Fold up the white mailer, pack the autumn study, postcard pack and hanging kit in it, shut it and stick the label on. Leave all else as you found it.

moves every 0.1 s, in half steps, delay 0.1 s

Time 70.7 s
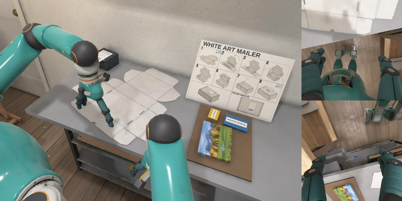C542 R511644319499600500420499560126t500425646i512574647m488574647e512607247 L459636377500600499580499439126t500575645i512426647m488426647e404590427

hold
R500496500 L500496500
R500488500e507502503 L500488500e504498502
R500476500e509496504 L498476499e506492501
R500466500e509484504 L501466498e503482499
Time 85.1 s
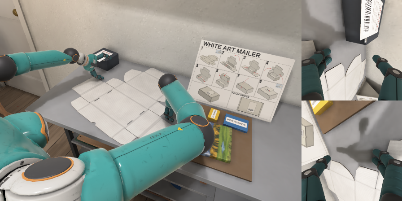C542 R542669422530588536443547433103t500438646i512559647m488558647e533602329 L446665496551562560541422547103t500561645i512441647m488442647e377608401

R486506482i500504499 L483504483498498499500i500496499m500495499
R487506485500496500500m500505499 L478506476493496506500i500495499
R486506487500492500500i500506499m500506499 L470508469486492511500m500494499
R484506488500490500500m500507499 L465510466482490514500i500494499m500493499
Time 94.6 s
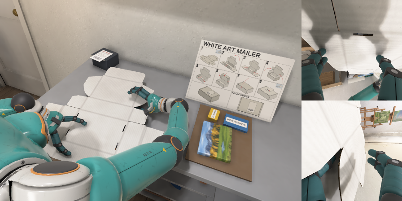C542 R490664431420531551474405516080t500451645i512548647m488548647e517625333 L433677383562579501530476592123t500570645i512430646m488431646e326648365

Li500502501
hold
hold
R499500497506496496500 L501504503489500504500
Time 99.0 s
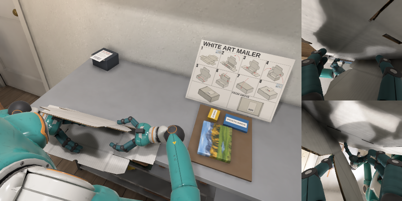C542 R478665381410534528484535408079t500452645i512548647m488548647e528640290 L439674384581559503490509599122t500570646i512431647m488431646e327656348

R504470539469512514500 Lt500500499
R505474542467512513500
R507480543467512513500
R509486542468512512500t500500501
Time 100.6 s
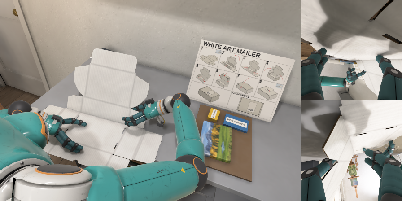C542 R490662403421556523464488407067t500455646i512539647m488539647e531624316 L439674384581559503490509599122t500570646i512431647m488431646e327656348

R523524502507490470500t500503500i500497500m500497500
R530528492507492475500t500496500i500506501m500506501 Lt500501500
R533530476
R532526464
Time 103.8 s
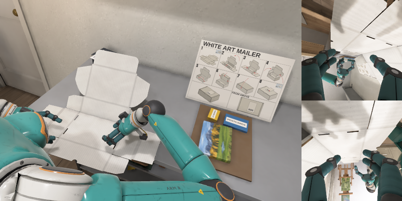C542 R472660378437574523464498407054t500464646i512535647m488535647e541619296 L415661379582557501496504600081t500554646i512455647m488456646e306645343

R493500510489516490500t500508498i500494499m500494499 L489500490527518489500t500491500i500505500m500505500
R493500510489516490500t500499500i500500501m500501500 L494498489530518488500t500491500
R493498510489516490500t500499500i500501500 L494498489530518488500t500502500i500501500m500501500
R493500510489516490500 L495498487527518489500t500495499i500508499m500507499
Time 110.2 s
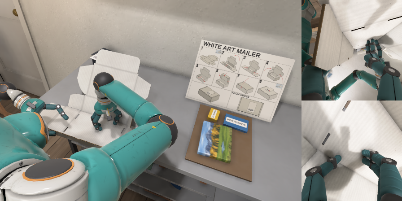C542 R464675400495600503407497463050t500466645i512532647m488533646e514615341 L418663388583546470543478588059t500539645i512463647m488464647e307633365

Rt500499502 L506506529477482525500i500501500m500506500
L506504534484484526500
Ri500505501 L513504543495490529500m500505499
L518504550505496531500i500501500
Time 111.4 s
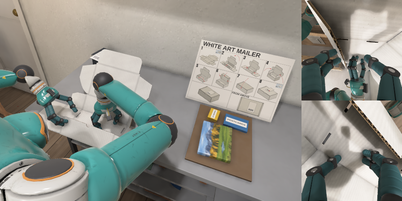C542 R463675401496600504407498462051t500465646i512534647m488533646e514615341 L423666404567570476533501594061t500539645i512457646m488465646e318625383

L461498464502510501500i500511499
L450508455i500509500
Rt500500501 L445518457
Ri500500501 L442522477i500504500
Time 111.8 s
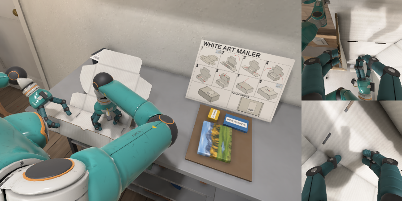C542 R463675401496600504407498462051t500465646i512534647m488533646e514615341 L416666397566571474537500593058t500539645i512466646m488462646e311623379

L446520501500502500500i500498500
Rt500501500 L463514527i500494500
Ri500499500 L482508544i500493500
L502506552
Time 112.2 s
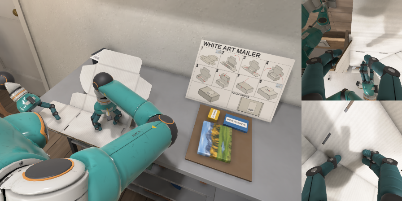C542 R463675401496600504407498462052t500465646i512534647m488533646e514615341 L405670396566571474537500593058t500539645i512467646m488462646e303621373

L517502554
L531502547
L541502541m500503500
Rt500504500i500497500m500497500 L550502530m500504500
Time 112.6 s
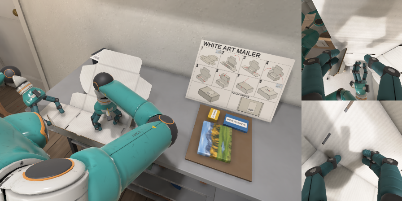C542 R463675401495600504407497462052t500465645i512534646m488533646e514615341 L409670408566571473538500593062t500539645i512462646m488459646e312623380

Rt500508499i500494499m500495499 L555502515m500505501
Rt500509499i500493499m500494499 L555502499
L555502486
Rt500507500i500495500m500498500 L549502474i500500501m500503500e527518504
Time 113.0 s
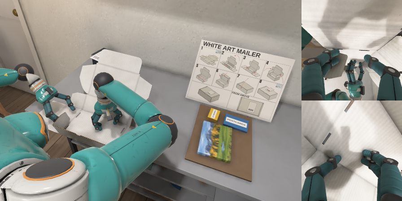C542 R464675401495600504407497462048t500466645i512533646m488529646e514615341 L419670410565571473538500593060t500539645i512462646m488462647e319625384

Rt500505500i500498500m500501500 L535500472
Rt500503501i500499501m500502501 L481500493
Rt500502501i500500501m500503501 L428500522m500499500
Rm500503501 L412500547
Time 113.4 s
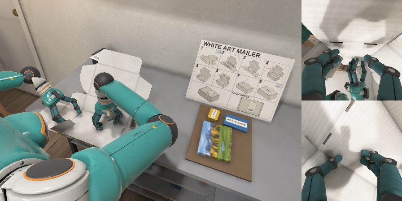C542 R464675401495600504407497462046t500467644i512531646m488528645e514615341 L424670406565571474537500593059t500539645i512462647m488465647e321627383

Rt500501501i500501501 L420500567m500497500
Rm500502500 L439500580
L459504587
Ri500502500 L498510590
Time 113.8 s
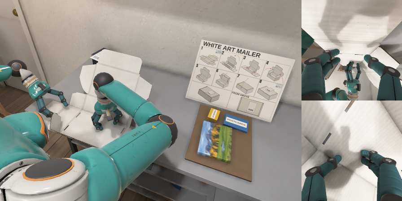C542 R464675401496600504407497462047t500466645i512530646m488531646e514615341 L405670421566571474537500593060t500539645i512462647m488463647e316622384

L536514579
Rt500501500 L558508536
Ri500503501 L560498490
Rt500500501m500501500 L534482465
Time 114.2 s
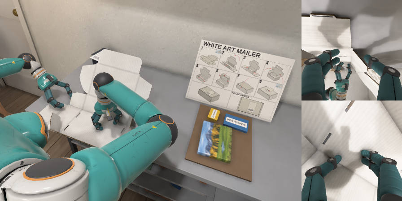C542 R464675401496600504407498462048t500466645i512530646m488532646e514615341 L411671433566570473538500593060t500539645i512462647m488463647e328623390

L509468458
L501466454
L512470455
Rt500501501 L528476458
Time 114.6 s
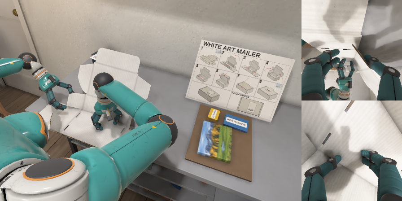C542 R464675401496600504407497462048t500466644i512530646m488532646e514615341 L416666425565571474537500593060t500540645i512462647m488463647e323621388

Ri500502501 L542482462
L551492471
L549500474
L513498467t500499501e495512491
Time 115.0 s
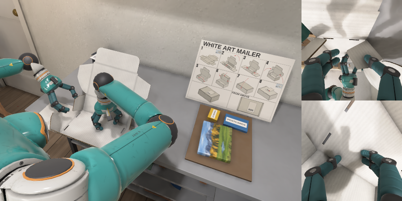C542 R464675401496600504407497462048t500466644i512530646m488532646e514615341 L424661417565571474537500593060t500540645i512462647m488463647e324621389

L474494451
L457486445
Ri500503501 L462474445
L485452451499502506500
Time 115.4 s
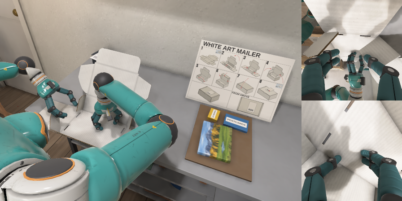C542 R464675401495600504407497462048t500466644i512529646m488532646e514615341 L421660407565571474537500593059t500539646i512462647m488463647e318622385

L510436456499502513500t500504500i500496500m500496500
L522448462501502522500t500507500i500494500m500493500
L521472468502504529500t500504500i500497500m500497500
L522486473501504531500t500508500i500492500m500492500
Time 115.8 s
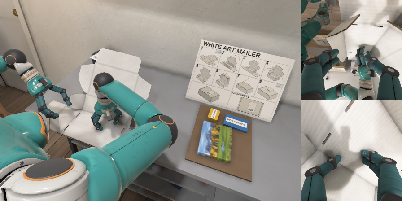C542 R464675401495600504407497462048t500466644i512530646m488532646e514615341 L422648395556579474538504592067t500543646i512459647m488458647e320613391

L522494473500504533500t500504500i500495500m500496500
L521498474500504533500t500509500i500490500m500490500
L520498476503504532500t500504499i500496499m500496499
L520498476503504532500t500509499i500491499m500490499
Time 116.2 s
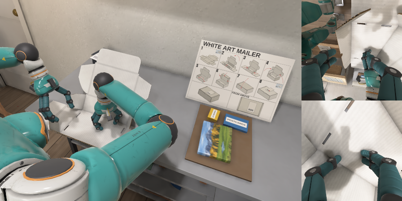C542 R464675401495600504407497462048t500466644i512530646m488532646e514615341 L425647389537589473539512591078t500548646i512453647m488453647e331610398

L523498475501504531500t500504500i500496500m500496500
L523498475501504531500t500510500i500490500m500490500
L520496476504502530500
L512498488502502519500
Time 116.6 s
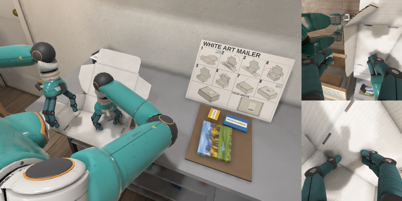C542 R464675401495600504407497462048t500466644i512530646m488532646e514615341 L429646384514595473538520590094t500556646i512445647m488445647e348606403

L505500498
hold
L500500500500500500500
hold
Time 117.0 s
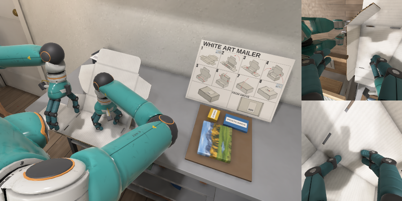C542 R464675401496600504407497462048t500466644i512530646m488532646e514615341 L431646382506596474537522590104t500561646i512440647m488440647e354604405

L501502503
L501510503
L507548499
L515586496
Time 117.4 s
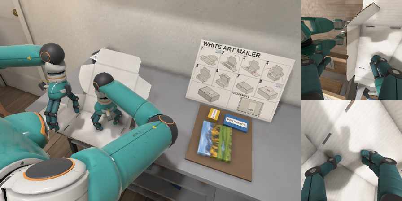C542 R464675401495600504407497462048t500466644i512530646m488532646e514615341 L431646382505596474537522590105t500562646i512440647m488440647e354604404

L518596500
L517586510
L516556523
L516528532
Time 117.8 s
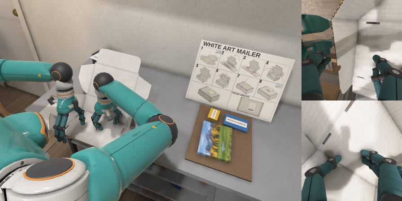C542 R464675401495600504407497462048t500466644i512530646m488532646e514615341 L434665382505596474537523590105t500562646i512440647m488440647e357614401

L513520528
L507524519500500500500
L502528510
L502526505
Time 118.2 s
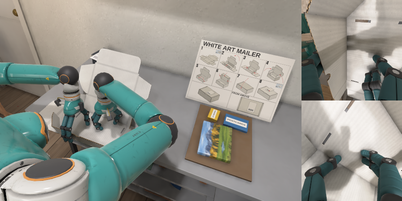C542 R464675401495600504407497462048t500466644i512530646m488532646e514615341 L437671387505596474537523590106t500562646i512438646m488439646e359615401

L500524500
Li500502501
L498522499t500505500m500501501
hold
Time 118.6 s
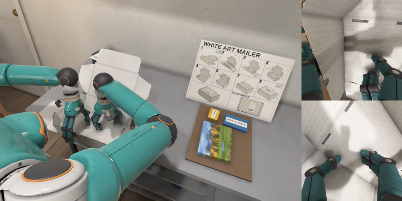C542 R464675401495600504408497462049t500465645i512529646m488532646e514615341 L437672388507597477536519591102t500558646i512439646m488439646e358616400

Lt500506500
R501508494 Lt500507499
R501480494 L500520500i500502500m500501500
R504450491 Lt500508499
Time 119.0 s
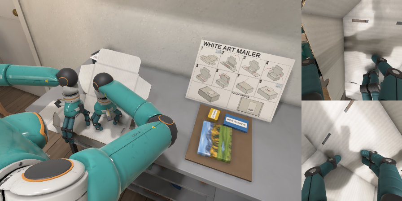C542 R463675400495600503408497462050t500465645i512530646m488532646e514615341 L437672388507597478536518591102t500559645i512439647m488439647e358616401

R510422487499504502500t500498500i500503500m500503500 Lt500508500
R515414478499506502500t500495500i500505500m500505500 Lt500509500m500501500
R518412471499508502500i500506500m500505500 Lt500510500
R524426463504502506500t500496500i500504500 Li500500501
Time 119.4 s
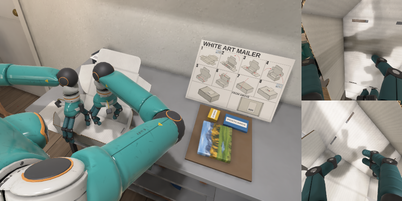C542 R465660396494600503407496464053t500465645i512534647m488534646e519609341 L437672388507597478536518591101t500558646i512441647m488440647e358616401

R528446458510490511500 Lt500511499
R528474458513480515500 Lt500512498m500499500
R524494463517476517500
R521504468517474515500 Lt500513498i500500499
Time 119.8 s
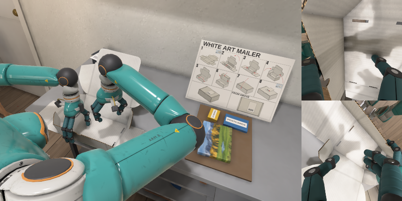C542 R470647387487599510410492458059t500461645i512538647m488537646e530605331 L437672388507597478536518591102t500559646i512440647m488440647e358616401

R521508470517474515500 Lt500513497
R520510472517474517500 Lt500514497
R520510472517474517500
R518508471519474516500 Lt500514497
